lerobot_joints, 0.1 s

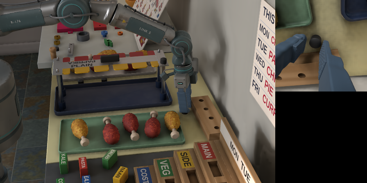R joints 25 73 43 -2 58 16, 742 -335 27, 9 -7 -99, 64 77 0, 30. Torso joints 266. Camera 77 -1534 912, 31 80 -52, 93 -38 -2
{"j1.pos": 24.6, "j2.pos": 73.0, "j3.pos": 42.7, "j4.pos": -2.1, "j5.pos": 57.7, "j6.pos": 16.2, "grip.pos": 33, "t1.pos": 266.0}

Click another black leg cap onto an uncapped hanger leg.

{"j1.pos": 24.7, "j2.pos": 73.6, "j3.pos": 43.0, "j4.pos": -2.1, "j5.pos": 56.6, "j6.pos": 16.1, "grip.pos": 33, "t1.pos": 266.0}
